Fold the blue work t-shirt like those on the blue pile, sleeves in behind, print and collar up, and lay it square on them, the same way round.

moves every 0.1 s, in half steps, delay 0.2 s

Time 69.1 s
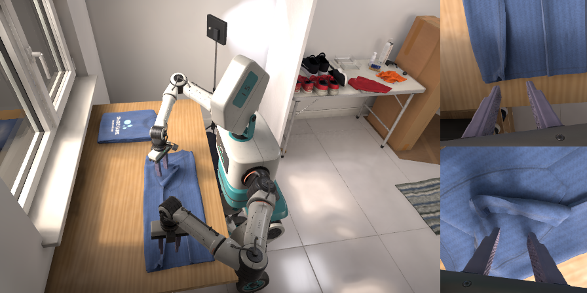C543 R438792513500600500456500410049e456699581 L463767390491600498598509520045e531706351

R501510498e498496495
hold
hold
hold
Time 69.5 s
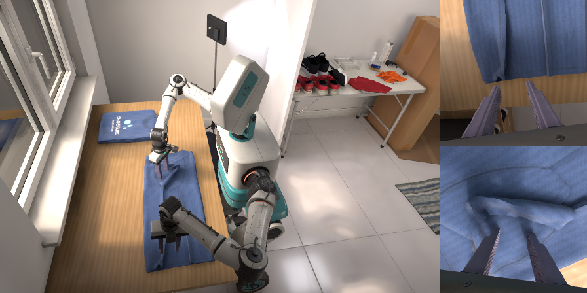C543 R438795513500600500456500410049e456699580 L463767390491600498598509520045e531706351

R506498497
R510498494
R513500493499498502500
R515500492
R514498494
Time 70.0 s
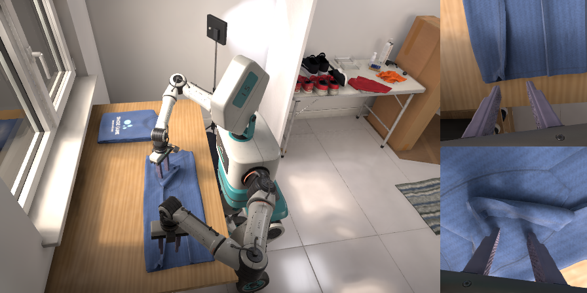C543 R440794512500600500456500410049e455698580 L463767390491600498598509520045e531706351

R513496493
R512492495
R509488496
R509486496
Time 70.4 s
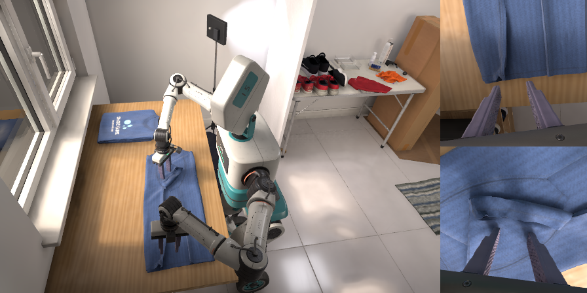C543 R443794510499600500457499410049e455698579 L463767390491600498598509520045e531706351

R509484496
R512484495
R513486493
R514490494
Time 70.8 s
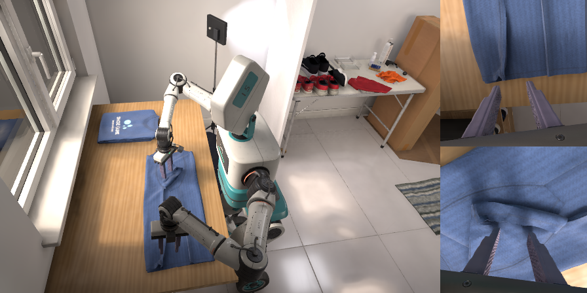C543 R445790509499600500457499410049e456696579 L463767390491600498598509520045e531706351

R515494492
R518496491
R518498491
hold
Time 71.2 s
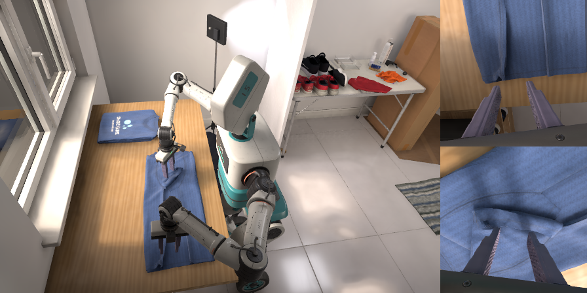C543 R448788508499600500457500410049e456695578 L463767390491600498598509520045e531706351

hold
hold
hold
R497500496 L498500499 B498500500
R493500496 L495500497 B496500499
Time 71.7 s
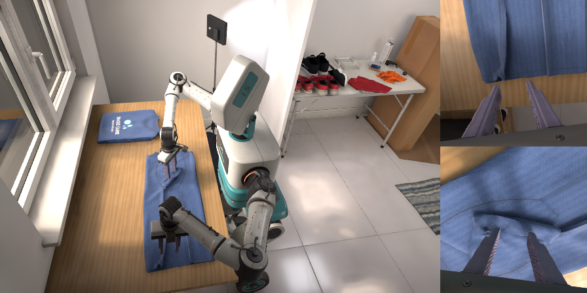C543 R450788507499600500457500410049e455695578 L463767390491600498598509520045e531706351

R490500497 L490500497 B495500498
R486500497 L486500497500498500500 B493500498
R481500492 L485500494 B491500498
R480500492 L484500492 B490500498
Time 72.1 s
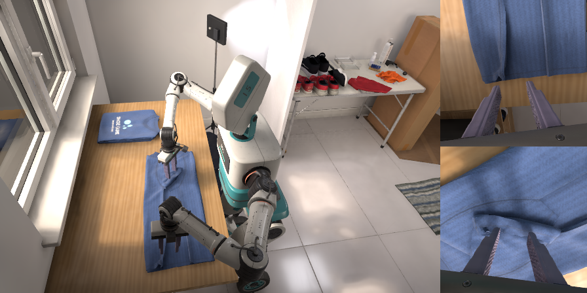C543 R450788507500600500456500410049e457695578 L463767391491600498598509520045e531706352

R477500492500498500500 L481500492 B489500497
R473500491 L477500492 B487500496
R472500490 L476500490500498500500 B486500496
R472500490 L476500490 B485500496
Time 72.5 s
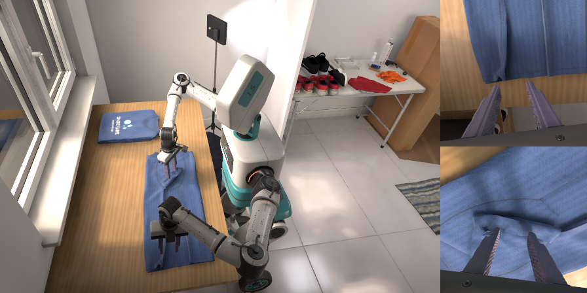C543 R449788507500600500456500410049e462696577 L462767391492600498598509520045e532706354

R468500488500498500500 L474500489 B485500496
R466500487 L474498489500498500500e486492506 B484500496
R467500485500498500500 L475500487e488492505 B484500496
R469500486 L475500487499498502500 B484500496
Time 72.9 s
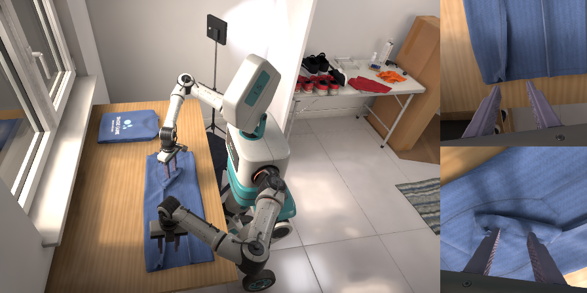C543 R449788507500600500456500410049e467697576 L462767391492600498598508520045e534705357

R468500488499498502500 L475500487 B484500496
R468500488 L475500487500498500500 B485500496
R470500489 L477500488 B486500496
R473500488500498500500 L478500491 B487500496
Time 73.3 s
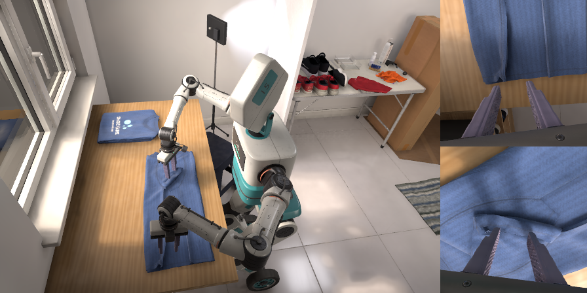C543 R450788507500600500456500410049e473698575 L462767391492600498598509520045e536705360

R476500490 L481500490499498502500 B488500496
R479500489e494498481 L485500490 B489500497
R481500490500498500500 L487500491500498500500 B490500498
R482500491 L489500492 B492500498
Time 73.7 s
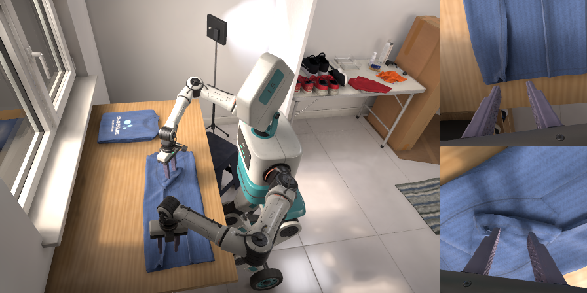C543 R450788507500600500456500410049e478698573 L462767391491600498598509520045e537705362

R488500493 L492500494 B494500498
R491500495 L494500495 B496500499
R496500495 B497500499
R497500496 L499500497500498500500
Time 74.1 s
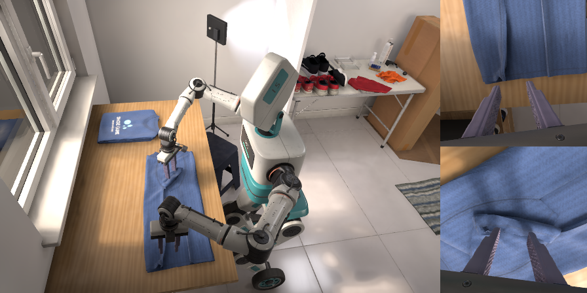C543 R450788507500600500456500410049e480699572 L463767391492600498598508520045e538705364

L501500498
R498500499500498500500 L503500499
hold
hold
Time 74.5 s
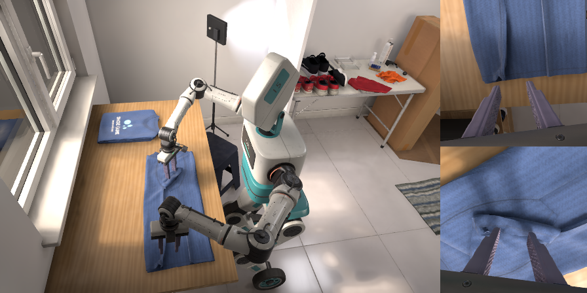C543 R449788507500600500457500410049e481699572 L463767390492600498597508521045e538705364

hold
R500496504500490500505 L499502506500500500504
R499490506500482500509 L500502513501500498508
R498488508500478500500 L500502518
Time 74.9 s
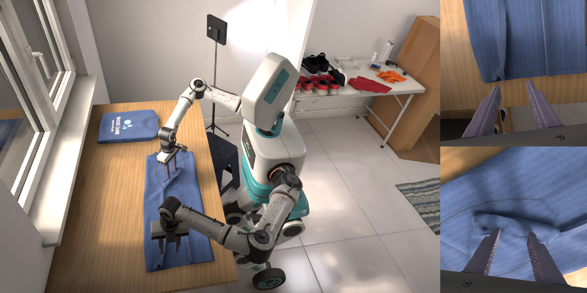C543 R449788507500600500460500409049e481699572 L463767391492600498597508521045e538705364

R498490508500476500504 L501502516501500498505
R500490509500474500500 L500504518
R500488509500474500505 L500504518499500497505
R498488508500474500500 L500504518499502497500
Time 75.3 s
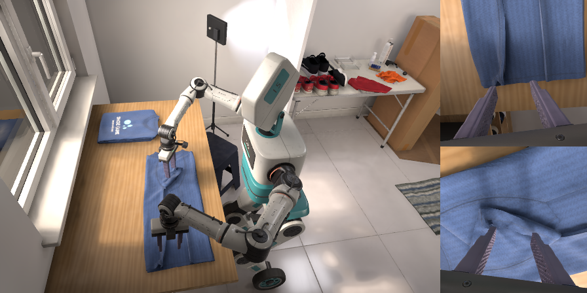C543 R449786509500600500477500403062e481699574 L463768395493600499598507521058e536705365

R498490508500474500505 L501504519501502498505
R499490511500472500500 L500504521501500498500
R499490511500472500505 L500504522501500498506
R499490511500472500500 L500506522
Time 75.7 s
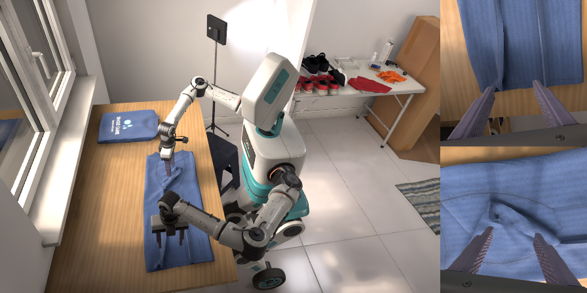C543 R449783511500600500497500400072e482698576 L463769399495600499598505520068e534705366

R500492509500470500505 L500506521501500498506
R500492509500468500500 L500506521
R499494511500468500506 L500506522502500496505
R499494511500470500500 L500506522
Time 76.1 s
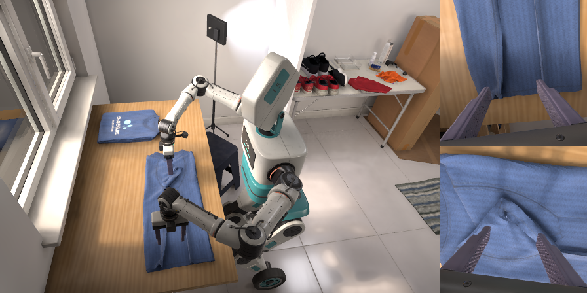C543 R449781513500600500520500402082e483699578 L463770403496600499598504520080e532705368

R499494511500470500505 L500506522501502498506
R499494511500468500500 L500508522501502498500
R499496511500466500506 L501508523499500497507
R497498510500466500500e505496507 L500508525499500497500e485494510
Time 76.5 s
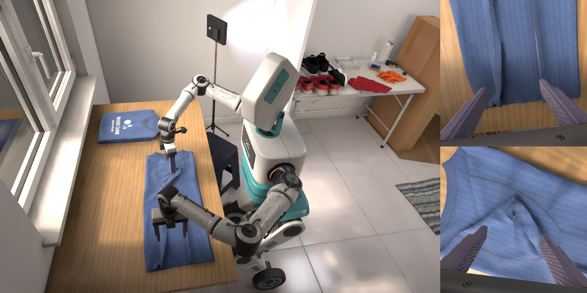C543 R449780515500600500543500410093e484699580 L463771408498600500598502519091e529706369

R496498512500468500504 L500508525501500498504
R498498512500468500500 L500508522501500498500
R499500511500468500503 L500510525501500498503
R499502511500468500500 L499508527
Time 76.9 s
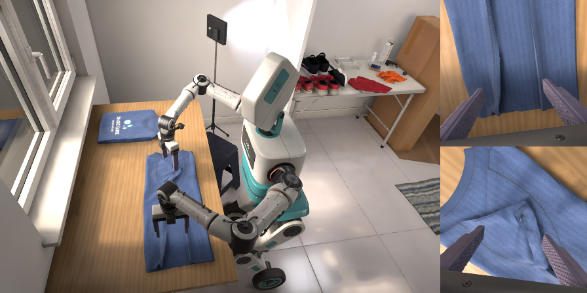C543 R448779518500600500564500423103e485699582 L463773414500600500598500520102e526705372

R498504512500468500503 L501510528500502500503
R498504512500470500500 L500510530
R498504512500470500503 L499512531500500500503
R498506512500468500500 L499512531
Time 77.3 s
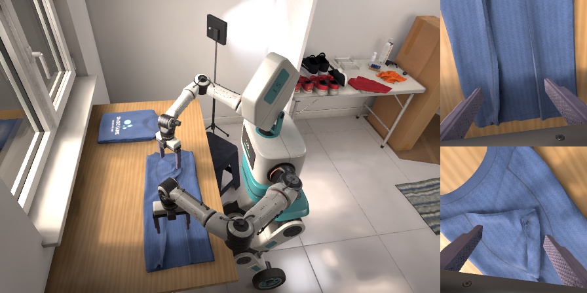C543 R448780520500600500581500441109e485700584 L464775420500600500598500519108e523706374

R497506514500468500503 L500514530500500500503
R497506514500470500500 L502514530
R498508512500470500503 L502514530500500500504
R499508511500470500500 L500514530e489496512
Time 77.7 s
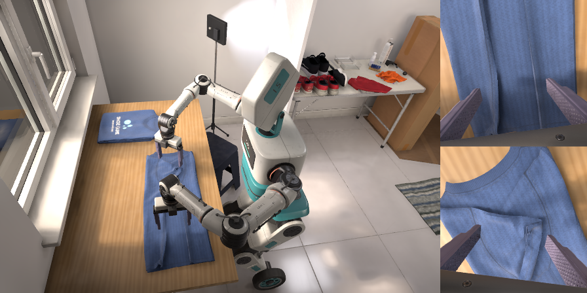C543 R447781523500600500592500462115e486702586 L464778427500600500598500519114e520707377

R499508511499470502504 L499514527502500501503
R499508511500470500500 L500512522
R499510511500470500500e501502503 L500514521
R498510508500470500500e503498504 L501516519
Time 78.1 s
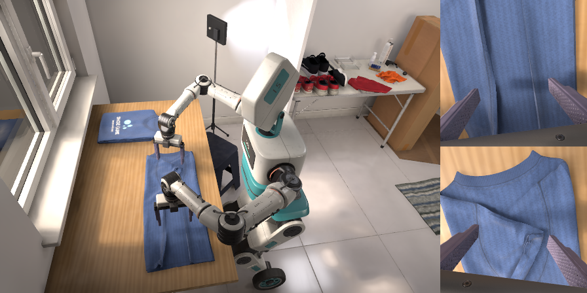C543 R447783526500600500599500484122e487704588 L464781432500600500598500519121e517707380

R499510506500472500505 L501516516500500500505
R500510504500472500500 L501514512
R500510504500474500500 L500514509
R499510502500478500500 L500514504
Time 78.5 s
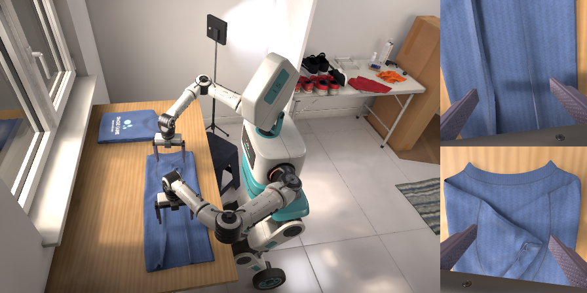C543 R447785527500600500600500507127e487704589 L464785436500600500598500519126e515708382

R499510502500486500500 L499516502
R500512500500494500500 L500516500
R500514500500498500500 L500514500
R500516500 L500514500
